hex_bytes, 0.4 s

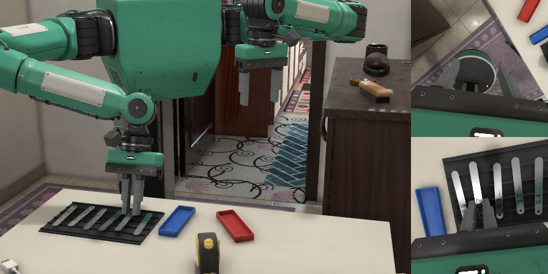R -158 486 1045, -8 94 -32, -97 0 25, 12. L 119 289 1202, -2 100 0, -89 -2 -45, 69. Camera 514, 0 30 95, 100 1 0

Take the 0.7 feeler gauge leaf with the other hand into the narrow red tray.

7F365C694A337667D5ECE8DE8E38A26C57B9881ACC
